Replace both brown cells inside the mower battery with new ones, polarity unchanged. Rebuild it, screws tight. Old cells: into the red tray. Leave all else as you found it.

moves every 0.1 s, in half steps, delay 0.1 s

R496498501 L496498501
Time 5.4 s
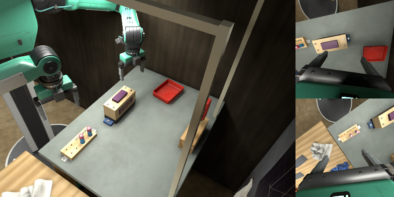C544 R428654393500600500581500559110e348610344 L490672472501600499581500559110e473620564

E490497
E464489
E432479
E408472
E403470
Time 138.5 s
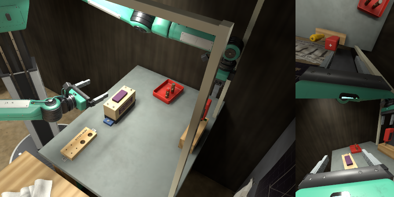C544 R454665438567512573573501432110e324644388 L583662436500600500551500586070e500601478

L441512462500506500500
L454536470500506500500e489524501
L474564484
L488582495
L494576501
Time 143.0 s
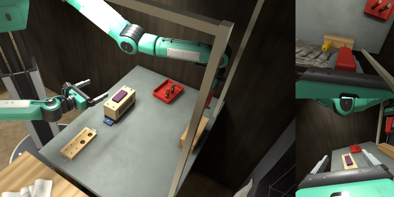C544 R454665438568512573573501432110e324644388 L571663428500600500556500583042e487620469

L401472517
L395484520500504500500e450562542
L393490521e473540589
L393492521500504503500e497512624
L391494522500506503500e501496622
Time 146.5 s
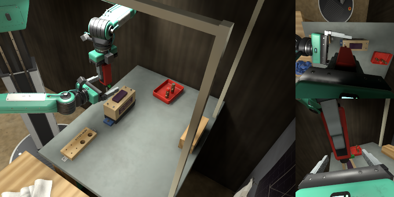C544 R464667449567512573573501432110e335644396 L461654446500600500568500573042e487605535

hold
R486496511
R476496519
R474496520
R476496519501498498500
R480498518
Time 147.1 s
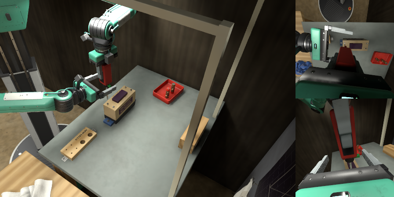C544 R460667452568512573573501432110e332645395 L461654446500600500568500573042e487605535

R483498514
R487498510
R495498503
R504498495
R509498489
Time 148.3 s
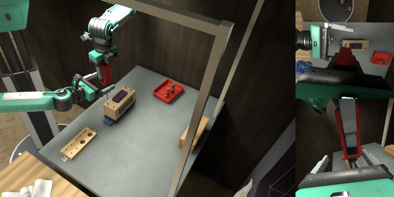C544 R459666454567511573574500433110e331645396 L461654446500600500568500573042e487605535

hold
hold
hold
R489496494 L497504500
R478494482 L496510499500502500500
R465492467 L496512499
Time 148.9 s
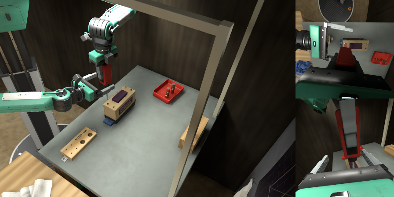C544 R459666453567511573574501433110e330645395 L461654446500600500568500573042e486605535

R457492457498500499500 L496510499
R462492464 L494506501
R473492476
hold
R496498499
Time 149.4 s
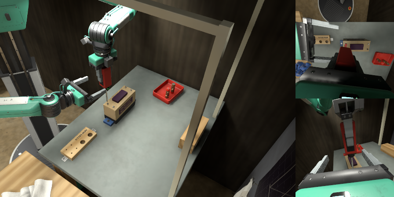C544 R450665444567512573574500432110e322645388 L461657446500600500569500573042e486607535

hold
hold
hold
hold
hold
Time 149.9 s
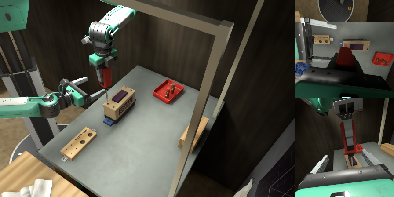C544 R450665443567511573574500432110e321645388 L461657446500600500568500573042e486607535

L497494500
hold
hold
hold
L496502502
L497510503
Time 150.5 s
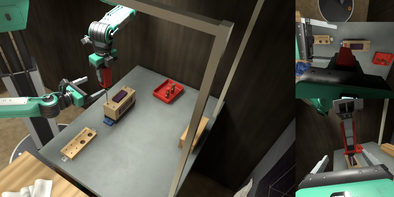C544 R450665443567511573574500432110e321645388 L461657446500600500568500573042e486607535

L499512502
L499512502499498502500
L496512502
L496516502498500499500
hold
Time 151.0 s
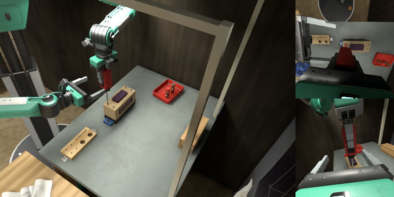C544 R450665443567511573574500433110e321645388 L461660446500600500568500573042e485607536

L497518500
hold
hold
hold
R496498502
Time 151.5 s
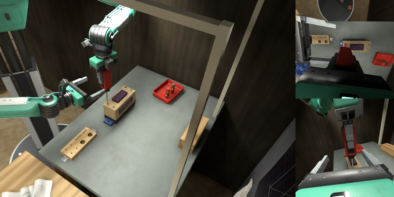C544 R450665443567511573574500432110e321645389 L461660446500600500568500573042e485608535

R484500500
R467502499
R441504496
R419506495 L496516502
R407510494
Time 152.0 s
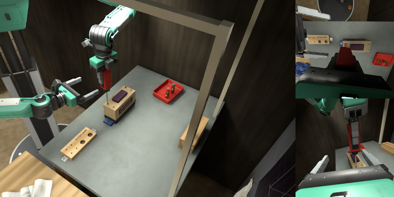C544 R441666443567512573574500432110e315646387 L461661446500600500568500573042e485608536

R410510496
R434506498e440498487
R459502500e464496491 L499516502
R482502500 L499516502
R494500501
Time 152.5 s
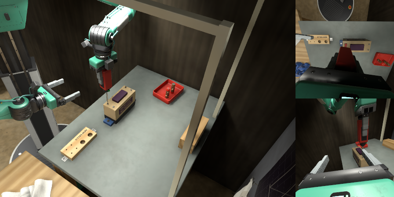C544 R423668442567512573574500432110e296647384 L461661446500600500568500573042e485608536

L496518502
hold
hold
hold
hold
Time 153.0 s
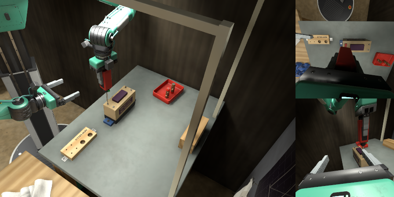C544 R423668442567511573574500432110e295647384 L461661446501600500568500573042e485608536

R503500500
hold
hold
hold
hold
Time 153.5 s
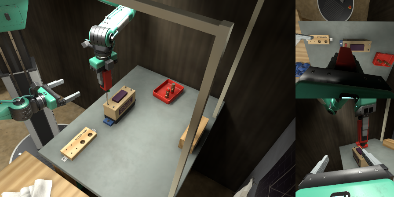C544 R423668442567511573574500432110e296647384 L461661446500600500568500573042e485608536

hold
hold
hold
hold
hold
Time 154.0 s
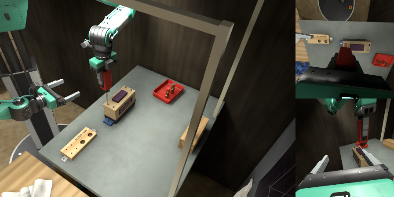C544 R423668442567511573574500432110e296647384 L461661446501600500567500574042e484608536

hold
hold
L496516502
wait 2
Le482522506
Le461550510
Le444568511
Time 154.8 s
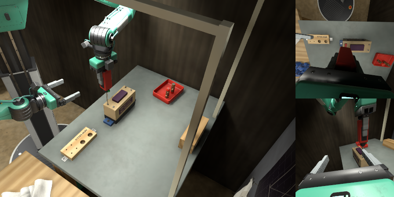C544 R423668441567511573574500432110e296647384 L461661446501600500567500574042e483610536

Le437572508
L497516500e432572504
Le430570500
Le430566497
Le428564493
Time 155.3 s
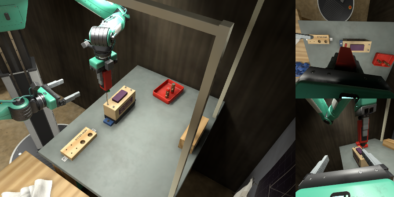C544 R423668442567511573574500432110e296647384 L461661446501600500567500574042e468628536

Le428560490
Le447540493
hold
hold
L497514500
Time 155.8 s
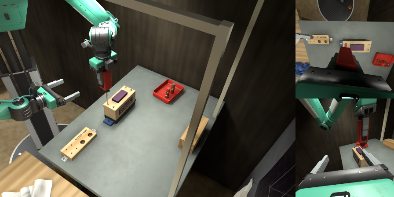C544 R423668441567511573574500432110e296647384 L461661446501600500567499574042e456640533

L497504500e514488509
L497490500e535472511
L496472502e546462507
L497456503e552458503
L500446513e552450509
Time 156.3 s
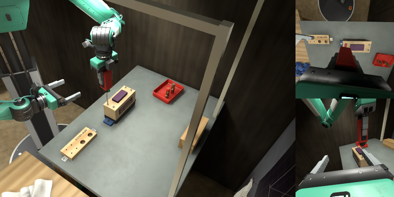C544 R424668441567512573574500432110e296647384 L462660446499600500568501574042e461635535

L508468528e542440531
L528484551e528418567
L547494572e496424587
L554498586
L553498593
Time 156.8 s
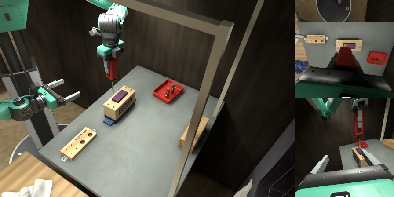C544 R423668442567511573574500433110e296647384 L469653458499600499568501573042e468617548

L550498587
L543500577
L529510550
L514520524
L505518509
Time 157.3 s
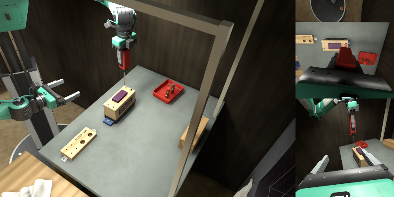C544 R423668442567511573574500432110e295647384 L481655477500600499568501573042e452612565

hold
hold
hold
L495504503
L495512503
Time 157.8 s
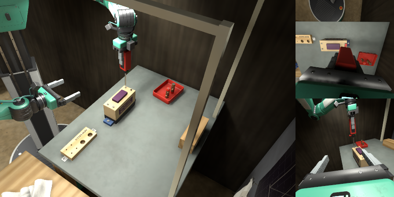C544 R423668441567511573574500432110e296647384 L481657478500600499568500573042e451612565

L496514502
L497512500
L497514500
L497520500
L499522502
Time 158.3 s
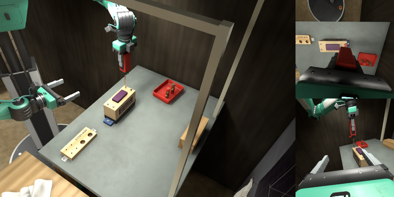C544 R423668442567511573574500432110e296647384 L481660478501600500568499573042e451612565

hold
hold
L495522503
hold
hold
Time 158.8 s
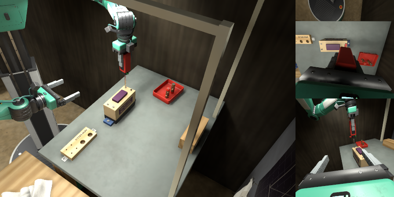C544 R423668441567511573574500432110e296647384 L481660478501600499568500573042e450613565

hold
hold
L496522505
hold
hold
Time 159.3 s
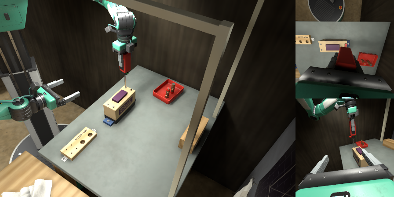C544 R423668441567511573574500432110e296647384 L481660478501600500568499573042e450613565

L496522502
hold
hold
L499522502
hold
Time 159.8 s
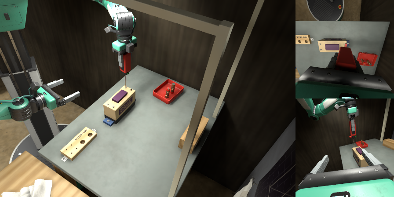C544 R423668441567511573574500432110e296647384 L481660478502600500568498573042e451613565

L496522505
hold
L499522502
hold
hold
